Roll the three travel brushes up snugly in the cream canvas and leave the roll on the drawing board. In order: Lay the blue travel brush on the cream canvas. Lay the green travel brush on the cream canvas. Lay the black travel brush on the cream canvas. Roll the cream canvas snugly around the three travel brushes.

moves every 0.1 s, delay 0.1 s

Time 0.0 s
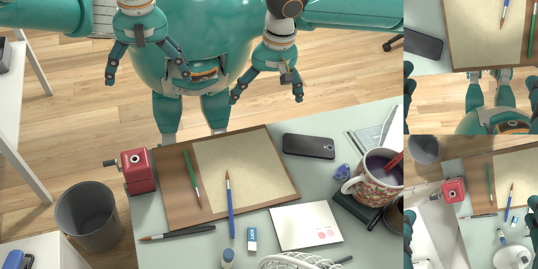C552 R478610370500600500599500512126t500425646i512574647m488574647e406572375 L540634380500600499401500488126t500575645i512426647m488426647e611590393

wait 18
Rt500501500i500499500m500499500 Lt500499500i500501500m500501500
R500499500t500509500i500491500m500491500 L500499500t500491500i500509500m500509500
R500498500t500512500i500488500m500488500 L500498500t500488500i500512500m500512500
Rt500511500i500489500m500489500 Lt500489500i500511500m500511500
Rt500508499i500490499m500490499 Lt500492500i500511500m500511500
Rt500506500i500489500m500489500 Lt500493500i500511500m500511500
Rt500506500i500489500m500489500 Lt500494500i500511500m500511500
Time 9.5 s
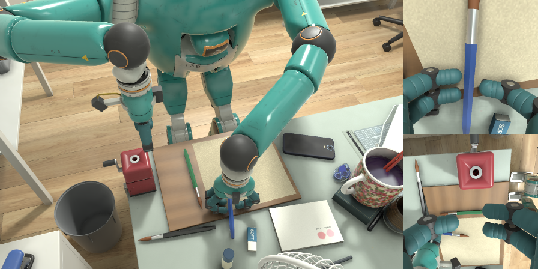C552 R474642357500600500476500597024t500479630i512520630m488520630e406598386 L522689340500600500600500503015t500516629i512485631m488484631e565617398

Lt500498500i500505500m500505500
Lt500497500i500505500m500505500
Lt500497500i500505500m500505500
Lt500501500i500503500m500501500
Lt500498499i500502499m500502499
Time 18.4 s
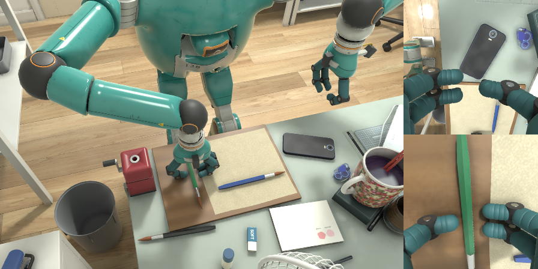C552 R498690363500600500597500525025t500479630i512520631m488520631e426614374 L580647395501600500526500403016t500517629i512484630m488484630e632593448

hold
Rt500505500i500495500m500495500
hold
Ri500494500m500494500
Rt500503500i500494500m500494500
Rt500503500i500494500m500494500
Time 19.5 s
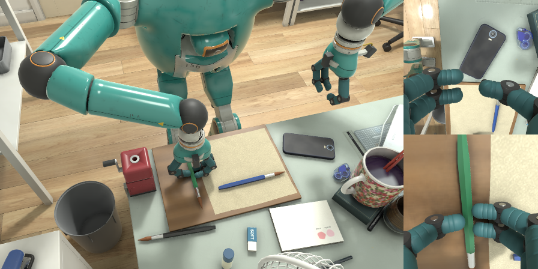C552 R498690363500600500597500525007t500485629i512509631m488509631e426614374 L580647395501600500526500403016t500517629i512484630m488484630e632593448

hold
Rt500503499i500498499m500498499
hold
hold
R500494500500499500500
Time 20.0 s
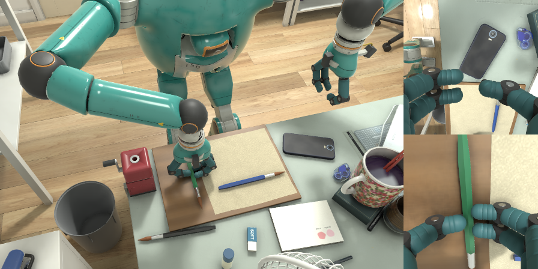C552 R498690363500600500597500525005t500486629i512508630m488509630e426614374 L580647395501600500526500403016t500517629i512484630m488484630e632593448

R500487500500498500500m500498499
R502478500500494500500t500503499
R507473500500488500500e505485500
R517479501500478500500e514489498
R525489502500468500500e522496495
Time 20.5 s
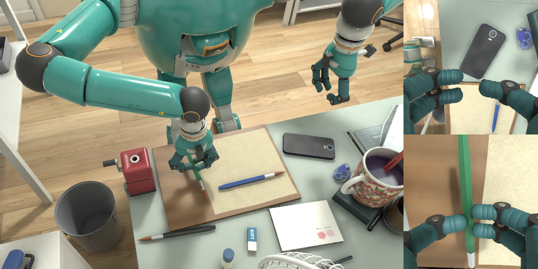C552 R502679363500600500590500545005t500487629i512509630m488509630e428608374 L580647395501600500526500403016t500517629i512484630m488484630e631592448

R529496501500463500500
R530499501500462500500
R530500502500462500500
R529500502499463500500
R529500502498462500500e528502498
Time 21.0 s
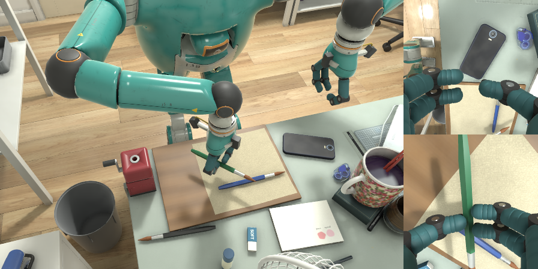C552 R518679364500600500538500592005t500487629i512509630m488509630e444611371 L580647395501600500526500403016t500517629i512484630m488484630e632592448

R528501502496463500500e526499500 Le500499501
R525503503492465499500e520500500 L500499500500499501500
R520505503487469498500e514498501 Le500498501
R511507503485478498500 L500500501500500500500
R505504502485487497500
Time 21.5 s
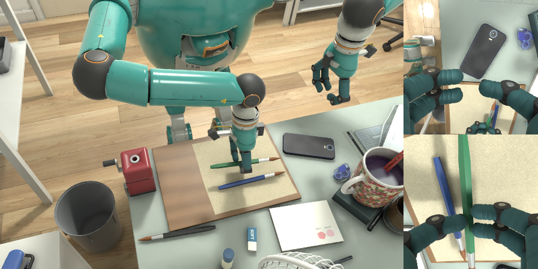C552 R530680364505598482479518596005t500487629i512509630m488509630e453610371 L580647395500600500526500403016t500517629i512484630m488484630e632592448

R501506502492494499500 L500502500
hold
hold
hold
R500504497
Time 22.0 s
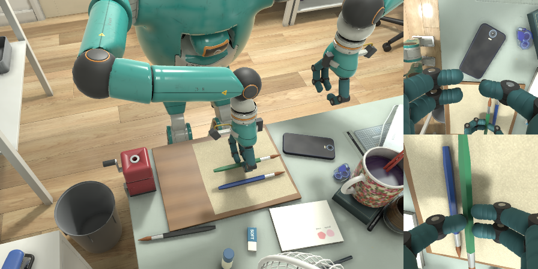C552 R530682365506597475474525593005t500487629i512509630m488509630e454610371 L580647395500600500526500403016t500517629i512484630m488484630e632592448

R501510494
R502513493
R502513493
R501512495
R501509497499500499500
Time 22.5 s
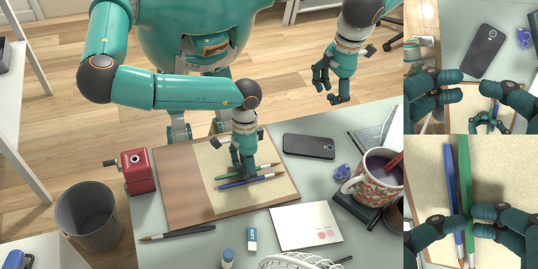C552 R531688361506597476475525593005t500487629i512509630m488509630e455614371 L580647395500600500526500403016t500517629i512484630m488484630e632592448

hold
R500501500500500500500
hold
hold
Rt500502499i500499500m500499500
Rt500499500i500499500m500499500
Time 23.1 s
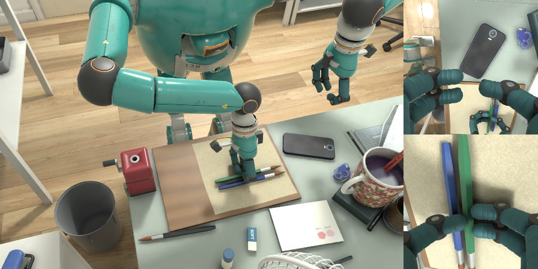C552 R531689361507597475475526593005t500487629i512509630m488509630e455615370 L580647395500600500526500403016t500517629i512484630m488484630e632592448

Rt500498500i500502500m500502500
Rt500497500i500503500m500503500
Rt500496500i500505500m500505500
Rt500498500i500506500m500506500
hold
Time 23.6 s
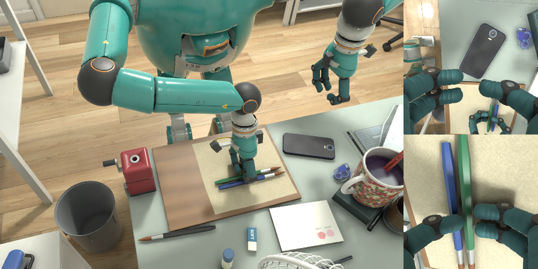C552 R531689361507597475475526593013t500483629i512513630m488513630e454615370 L580647395500600500526500403016t500517629i512484630m488484630e632592448

hold
hold
hold
R500497500
R500491500501500500500
R498483497508500503500
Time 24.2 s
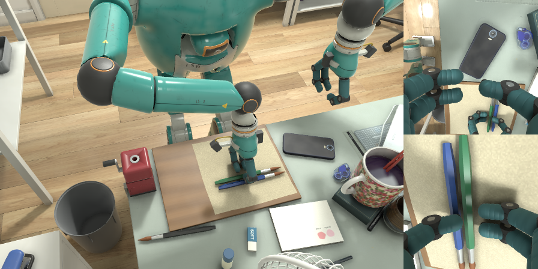C552 R531687361507597476475525593016t500483629i512516630m488516630e454614370 L580647395500600500526500403016t500517629i512484630m488484630e632592448

R494475491519501506500
R484477484520501505500
R469488475512501502500
R458497469504501501500e468498500
R455499466501502501500e466496502
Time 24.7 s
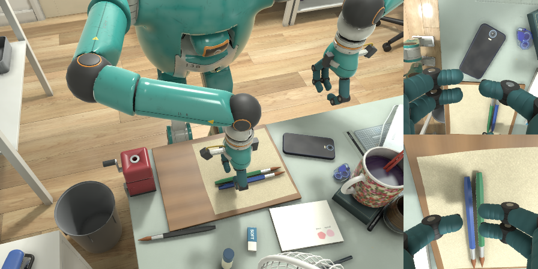C552 R518679351500600500475500597016t500483629i512516630m488516630e446612371 L580647395500600500526500403016t500517629i512484630m488484630e632592448

R455500466500502500500e467498503
R455501466500502500500
R454500465
R455499466500501500500
R458501468499502500500
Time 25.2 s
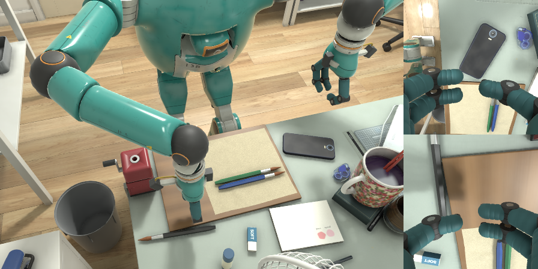C552 R493679332501600501479499598016t500483629i512516630m488516630e430613373 L580647395500600500526500403016t500517629i512484630m488484630e632592448

R462503471499502501500e487501503
R470507477e493500502
R482509485500501500500e496504501
R491509493
hold
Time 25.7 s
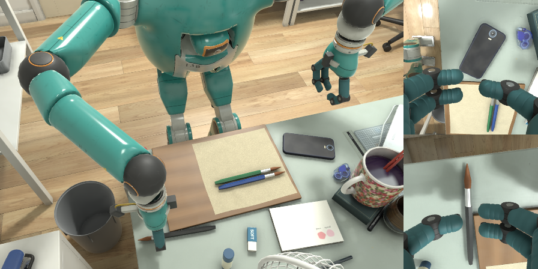C552 R479682322500600501481499598016t500483629i512516630m488516630e426615374 L580647395500600500526500403016t500517629i512484630m488484630e632592448

hold
hold
R500508500t500496500i500504500m500504500
R501516500
R501520500
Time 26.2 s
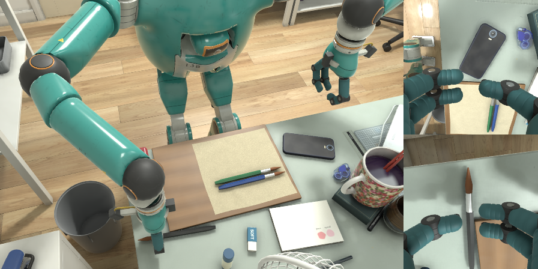C552 R479686322500600501481499598021t500480629i512518630m488518630e426616374 L580647395500600500526500403016t500517629i512484630m488484630e632592448

R501520500
R501516500
R501509500
R500504500
hold
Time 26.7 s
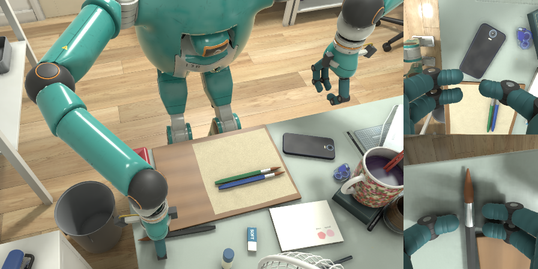C552 R479693322500600501481499598024t500479629i512520630m488520630e427620373 L580647395500600500526500403016t500517629i512484630m488484630e632592448

hold
R500502500
hold
R500503500
Ri500501501
Rt500500501
Rm500501501
R500502500
hold
R500501500 L500500500
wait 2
Rt500505500i500495500m500495500
hold
Ri500495500m500495500
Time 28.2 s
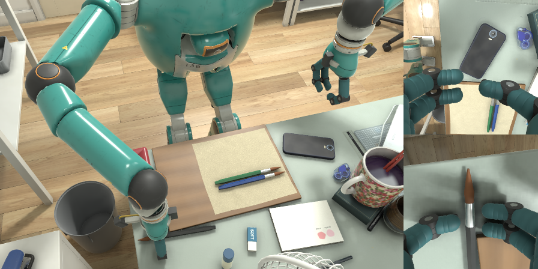C552 R479693322500600500481500598018t500483629i512517630m488517631e427620373 L580647395500600500526500403016t500517629i512484630m488484630e632592448

Rt500503500i500495500m500495500
Ri500495500m500495500
Rt500503500i500495500m500495500
Rt500503500i500495500m500495500
Rt500499500i500495500m500495500
